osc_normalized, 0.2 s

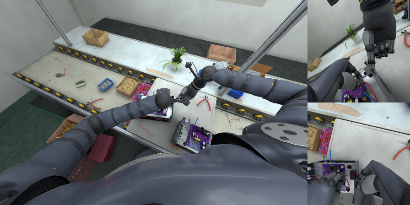R 399 -219 203, -31 79 -52, 42 -38 -82, 0, tips 15 40 124, 17 52 126, 7 44 68, -9 41 60, -21 40 55. L 424 -160 182, 5 -3 -100, -93 37 -6, 0, tips 14 -41 124, 16 -55 126, 6 -45 62, -10 -42 56, -22 -42 51. Base. Head -13 60. Camera 116 -15 730, 49 -11 -86, -23 -97 0

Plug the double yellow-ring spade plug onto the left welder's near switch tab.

[0.000, 0.000, 0.000, 0.000, 0.000, 0.000, 1.00, 0.000, 0.000, 0.000, 0.000, 0.000, 0.000, 0.000, 0.000, 0.000, 0.000, 0.000, 0.000, 0.000, 0.000, 0.000, -0.008, -0.006, 0.001, 0.003, -0.006, 0.085, 1.00, 0.000, 0.000, 0.000, 0.000, 0.000, 0.000, 0.000, 0.000, 0.000, 0.000, 0.000, 0.000, 0.000, 0.000, 0.000, 0.000, 0.000, 0.000, 0.000, 0.000]
